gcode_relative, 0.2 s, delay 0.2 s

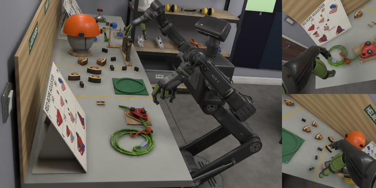R 395 -304 1081, 0 1 -100, 100 -9 0, 96, tips 15 -12 123, 21 106 124, 4 106 125, -13 107 122, -28 104 102. L 396 451 1043, 0 -2 -100, -99 -17 1, 51, tips 15 -14 124, 23 -80 125, 6 -79 125, -10 -40 66, -21 -39 60. Base. Camera 782 1623 1659, -21 -87 -44, -98 18 12

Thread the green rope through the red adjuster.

M2
